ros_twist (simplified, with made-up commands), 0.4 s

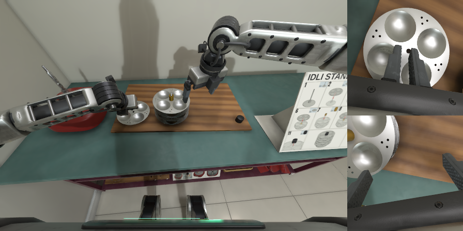R 465 -98 163, 18 8 -98, 42 -91 0, 110. L 488 206 66, 55 10 -83, 18 -98 0, 13. Base. Head 0 50. Camera 117 0 453, 64 0 -77, 0 -100 0

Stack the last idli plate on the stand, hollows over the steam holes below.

right_twist: {linear: {x: -0.023, y: 0.182, z: 0.032}, angular: {x: 0.03, y: -0.05, z: 0.00}}
right_gripper: {position: 0.110}
left_twist: {linear: {x: 0.055, y: 0.010, z: 0.017}, angular: {x: 0.00, y: 0.17, z: -0.69}}
left_gripper: {position: 0.000}
cmd_vel: {linear: {x: 0.000, y: 0.000}, angular: {z: 0.000}}
head: {pan: 0.00, tilt: 0.00}
